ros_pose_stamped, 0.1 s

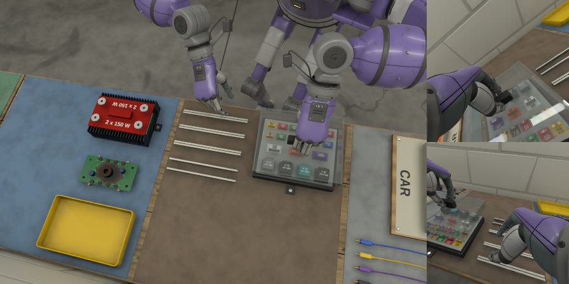R 477 13 108, -14 45 -88, 95 31 1, 23, tips 15 20 125, 15 73 125, 6 43 74, -10 40 66. L 485 224 128, 1 1 -100, -94 -34 -1, 11, tips 15 -35 124, 23 -61 125, 6 -60 126, -10 -42 56. Base. Camera 800 255 827, -27 -28 -92, -54 84 -9
right_pose: {position: {x: 0.4773, y: 0.0132, z: 0.1080}, orientation: {x: -0.567, y: -0.787, z: -0.147, w: 0.192}}
right_gripper: {position: 0.0228}
right_thumb: {thumb_x: 0.0151, thumb_y: 0.0204, thumb_z: 0.1246}
right_index: {index_x: 0.0149, index_y: 0.0733, index_z: 0.1252}
right_middle: {middle_x: 0.0064, middle_y: 0.0432, middle_z: 0.0736}
right_ring: {ring_x: -0.0100, ring_y: 0.0401, ring_z: 0.0659}
left_pose: {position: {x: 0.4846, y: 0.2241, z: 0.1281}, orientation: {x: -0.819, y: 0.574, z: -0.002, w: 0.006}}
left_gripper: {position: 0.0109}
left_thumb: {thumb_x: 0.0153, thumb_y: -0.0346, thumb_z: 0.1243}
left_index: {index_x: 0.0232, index_y: -0.0608, index_z: 0.1251}
left_middle: {middle_x: 0.0057, middle_y: -0.0601, middle_z: 0.1255}
left_ring: {ring_x: -0.0099, ring_y: -0.0421, ring_z: 0.0559}
base: {forward: 0.0000, left: 0.0000, turn_left: 0.000}

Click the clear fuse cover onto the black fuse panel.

right_pose: {position: {x: 0.4777, y: 0.0132, z: 0.1080}, orientation: {x: -0.568, y: -0.787, z: -0.147, w: 0.192}}
right_thumb: {thumb_x: 0.0152, thumb_y: 0.0203, thumb_z: 0.1246}
right_index: {index_x: 0.0148, index_y: 0.0727, index_z: 0.1251}
right_middle: {middle_x: 0.0064, middle_y: 0.0434, middle_z: 0.0739}
right_ring: {ring_x: -0.0102, ring_y: 0.0402, ring_z: 0.0656}
left_pose: {position: {x: 0.4741, y: 0.2258, z: 0.1227}, orientation: {x: -0.819, y: 0.574, z: 0.002, w: 0.003}}
left_gripper: {position: 0.0000}
left_thumb: {thumb_x: 0.0169, thumb_y: -0.0527, thumb_z: 0.1181}
left_index: {index_x: 0.0220, index_y: -0.0519, index_z: 0.1221}
left_middle: {middle_x: 0.0054, middle_y: -0.0508, middle_z: 0.1215}
left_ring: {ring_x: -0.0098, ring_y: -0.0422, ring_z: 0.0558}
base: {forward: -0.0002, left: -0.0001, turn_left: 0.000}
